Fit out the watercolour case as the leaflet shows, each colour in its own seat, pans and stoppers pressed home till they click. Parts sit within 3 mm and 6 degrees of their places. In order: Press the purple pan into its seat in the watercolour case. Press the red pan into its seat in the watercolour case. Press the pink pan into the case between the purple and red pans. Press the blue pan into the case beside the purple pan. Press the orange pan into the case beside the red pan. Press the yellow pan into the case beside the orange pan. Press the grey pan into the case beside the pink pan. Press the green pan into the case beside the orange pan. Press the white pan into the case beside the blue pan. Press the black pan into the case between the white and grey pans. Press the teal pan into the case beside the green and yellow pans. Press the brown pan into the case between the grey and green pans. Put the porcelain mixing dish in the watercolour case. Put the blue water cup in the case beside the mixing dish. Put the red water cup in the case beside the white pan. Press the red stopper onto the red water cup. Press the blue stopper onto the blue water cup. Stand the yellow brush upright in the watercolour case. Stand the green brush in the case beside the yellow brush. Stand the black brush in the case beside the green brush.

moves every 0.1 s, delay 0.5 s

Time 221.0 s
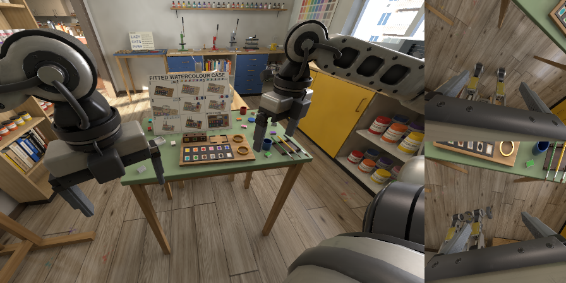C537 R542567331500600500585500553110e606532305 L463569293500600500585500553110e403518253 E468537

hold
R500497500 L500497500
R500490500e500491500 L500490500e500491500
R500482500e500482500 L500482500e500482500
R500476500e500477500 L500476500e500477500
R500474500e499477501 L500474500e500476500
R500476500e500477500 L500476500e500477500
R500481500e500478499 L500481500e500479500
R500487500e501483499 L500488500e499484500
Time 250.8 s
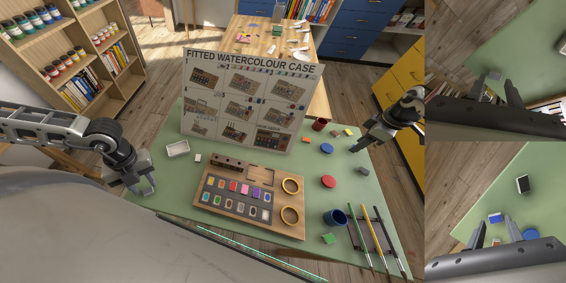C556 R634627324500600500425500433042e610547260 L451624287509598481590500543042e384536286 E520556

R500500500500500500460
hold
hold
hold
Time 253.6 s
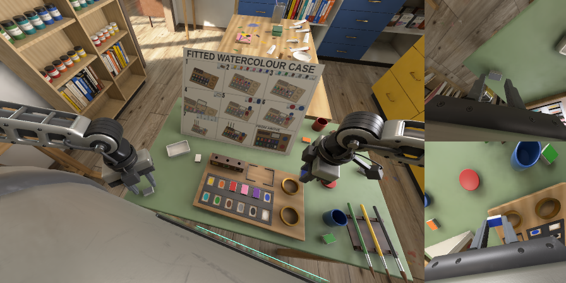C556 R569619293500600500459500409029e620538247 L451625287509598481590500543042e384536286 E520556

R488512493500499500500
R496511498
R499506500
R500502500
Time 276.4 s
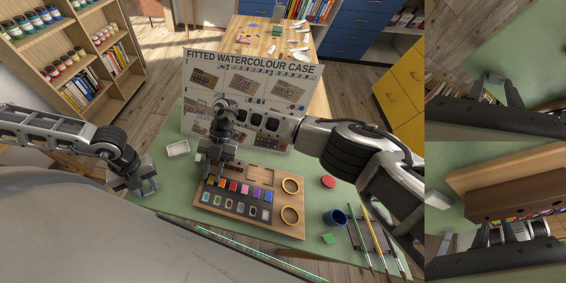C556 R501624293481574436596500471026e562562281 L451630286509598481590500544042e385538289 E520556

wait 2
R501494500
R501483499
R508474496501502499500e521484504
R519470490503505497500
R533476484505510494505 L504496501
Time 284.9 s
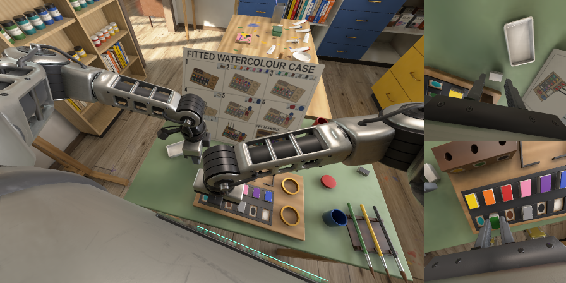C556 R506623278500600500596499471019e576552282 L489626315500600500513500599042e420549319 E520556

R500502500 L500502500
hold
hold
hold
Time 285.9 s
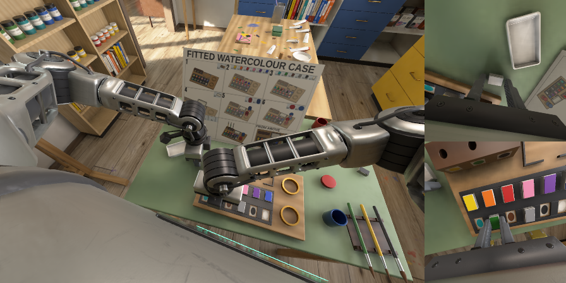C556 R506626278501600500596499471019e575553282 L490630315500600500511500599042e422552318 E520556

hold
hold
hold
R500498500501500500510 L500500500500499500460
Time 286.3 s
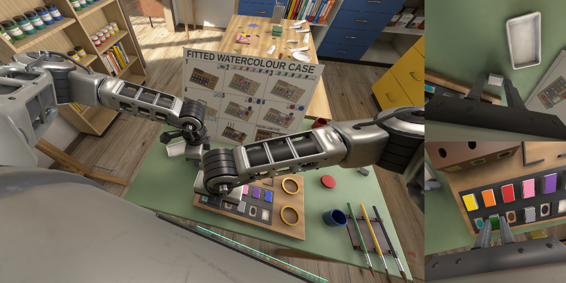C556 R506626278500600499596499471019e575553282 L490630315500600500511500599042e422552318 E520556

R500498500501500500508 L500500500500499500460
R500498500500499500500 L500500500500500500470
hold
hold
hold
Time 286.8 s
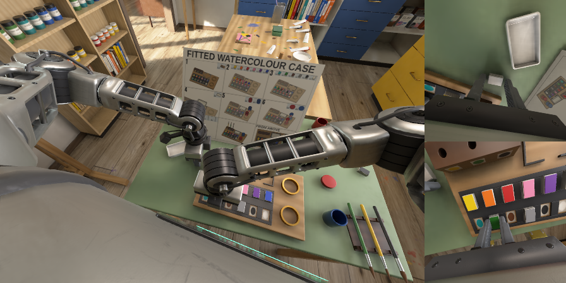C556 R506626278500600500596500471019e575553282 L490630315500600500511500599042e421552318 E520556

R502494500
R504484500
R516478503500501500500
R535480507500502500500
R550487510500503500515 L500494500
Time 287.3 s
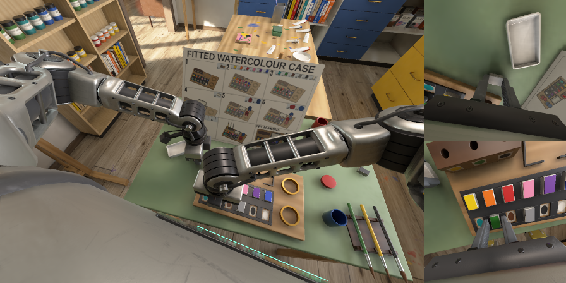C556 R506625278500600500596500471027e575553282 L490630315500600500510500599029e421552318 E520556

R558495511500504500500 L500484500
R561501511500506500500 L502471498
R561503512500507500500 L506460494500501500500
R561504512500506500500 L516461486500503501500
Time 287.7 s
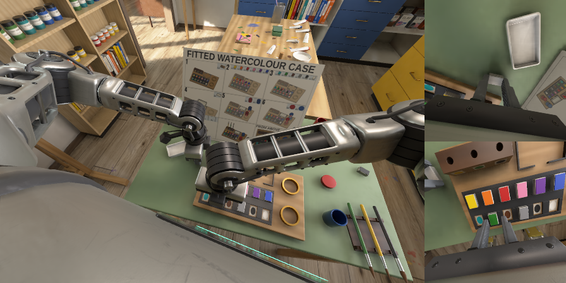C556 R509620279500600500596500471027e579549282 L490630315500600500510500599029e422552318 E520556

R562503512499506499500 L529472474500504501500e533493514
R562503512499506499500 L538486464500505500500e546500515
R561503512500506500500 L542499461500505500500
R561503511500507500500 L543505460499505500500
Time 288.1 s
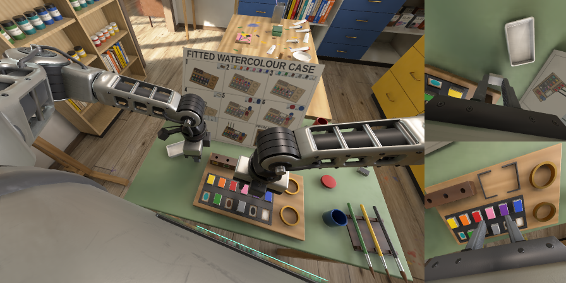C556 R532616283500600500594500465042e601543271 L490624315501600500510500599029e420549319 E520556

R561503512500507500500 L544507460499505500500
R561503512500506499500 L543507460500505500500
R561503513500506499500 L543507460500505499500
R562503513500506500500 L541507462500504499500
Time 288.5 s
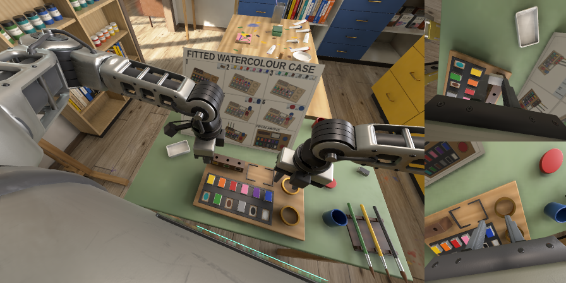C556 R558618288500600500590500456042e617539253 L501611305500600501516499599029e432546323 E520556

R562503512500506500500 L538508465500504499500
R560503511501506499500e502498494 L533510470500503500500
R556503511501506499500 L526511476
R549503510500504499500 L517512484
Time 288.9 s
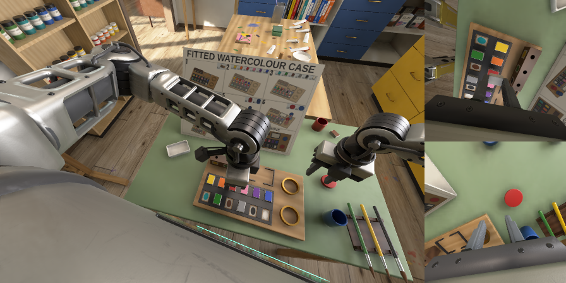C556 R585619293500600499585500448042e624537239 L519614287499600500523500597029e458552324 E520556

R540505508 L509513492500501499500
R529507506 L503511497
R518509503 L501506499
R509509502 L500503500
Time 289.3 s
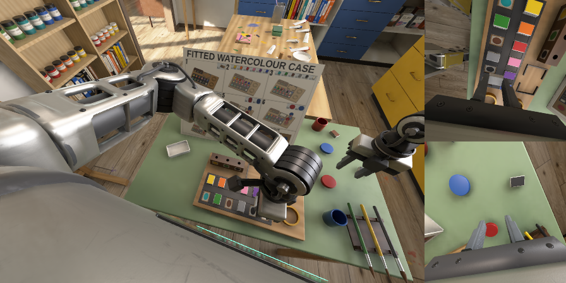C556 R611620298499600500580500440042e626537234 L535617272499600500529500596029e479557316 E520556

R503506501
hold
hold
hold
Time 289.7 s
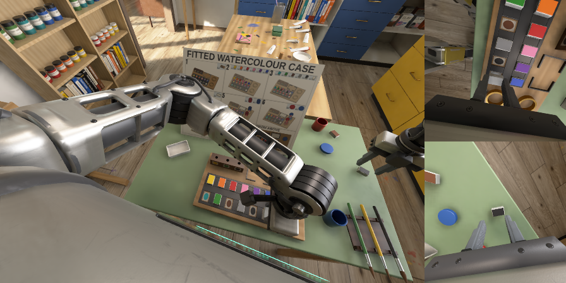C556 R629623301500600499578500438042e625538236 L540623268500600500529500596029e484560312 E520556

hold
hold
hold
R500507499500502500500 L501503500
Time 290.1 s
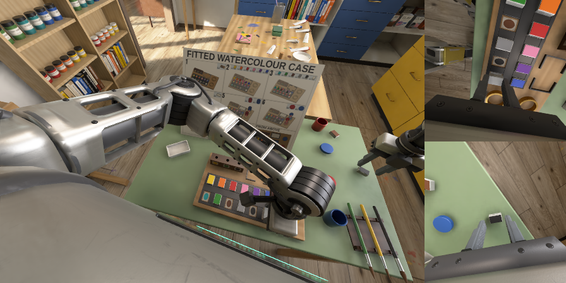C556 R631625302500600500578500438042e625540237 L540623268500600500529500596029e484560312 E520556

R500512498500503500500 L501506500
R499512499 L501508500
R499508500 L500507500
R500504500 L500504500
R500502500
R500501500
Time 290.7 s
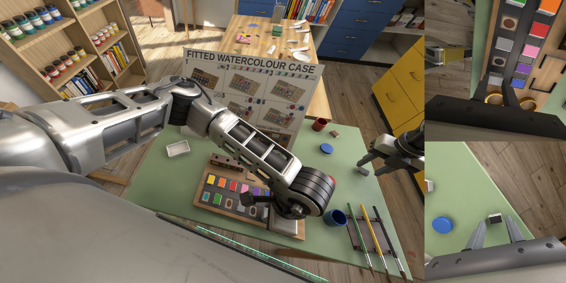C556 R631627302500600500577500436042e625540237 L540624268500600500529500596029e484561312 E520556

hold
hold
hold
L500507500
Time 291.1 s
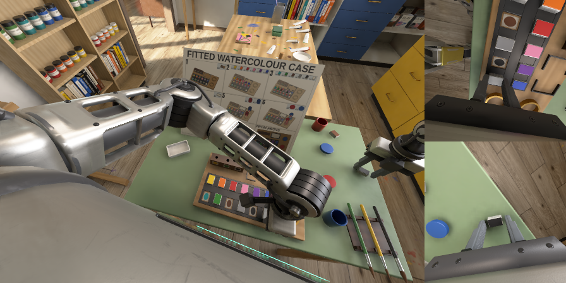C556 R631630301500600500576499436042e624542238 L541626268500600500529500596029e484562312 E520556

L500511500
L500506500
L500501500
L500499500
L500498500
hold
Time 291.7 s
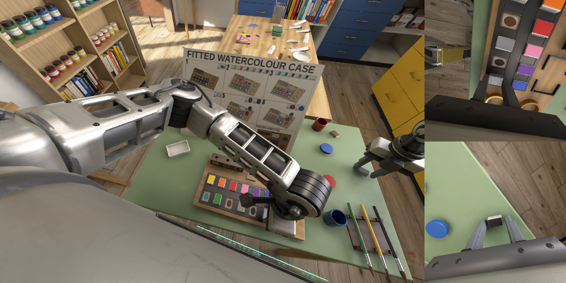C556 R631630301500600500576499436042e624542238 L541626268500600500529500596029e485562312 E520556

hold
R500500500500500500460 L500498500500500500510
R500500500500500500460
R500500500500500500467
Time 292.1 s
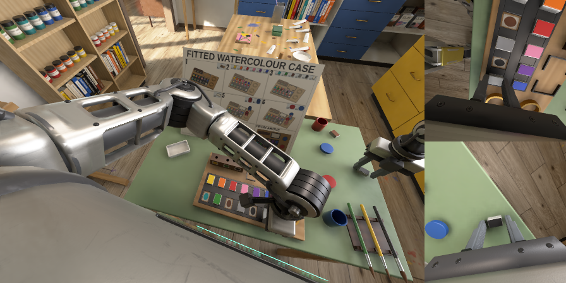C556 R631630301500600500577500436042e624542238 L540626268500600500529500596029e484562312 E520556

hold
hold
hold
R499499500 L500498500
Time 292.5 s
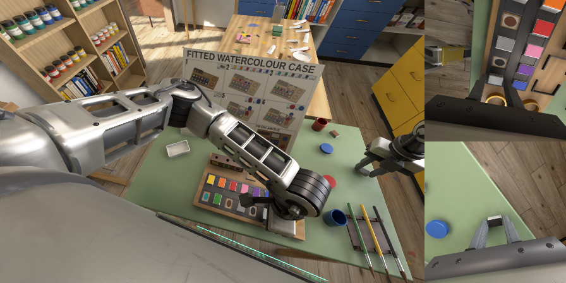C556 R631630301500600500576500436029e624542238 L541626268500600500529500596039e484562312 E520556

R493492498 L500488500
R485484495500501500500 L500475500
R469483490500506500500 L499460502
R453488485500511500500 L497450505500499500503
R444492482500517500500e503493492 L490448516500499499500
R440495481500522501500e502494495 L482453528
R439496480500525501500 L475463539499499499500
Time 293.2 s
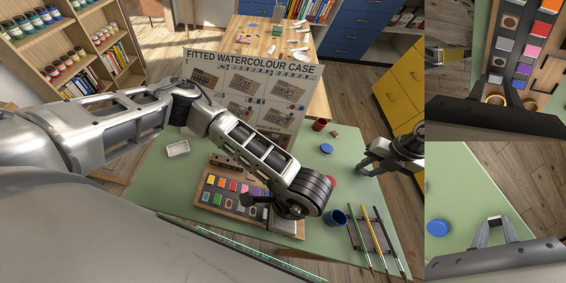C556 R630629301500600500576500436029e624541237 L540624268500600500529500596039e484561312 E520556

R439496480500525501500 L471473546499499499500
R439495481500525501500 L469479550499499498500
R439495481499525500500 L469481551500498498500
R439496480499525500500 L469481551
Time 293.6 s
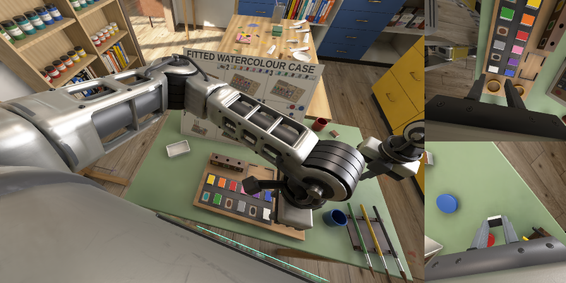C556 R612623296501600500566499425029e626537232 L539604271501600500529499596042e482551317 E520556

R439496480500525501500 L469481551500499499500
R439496480500526501500e483512534 L468481551499499498500
R440496481500525500500e478514539 L468481551
R444496482500522500500e472517539 L468481551500498499500
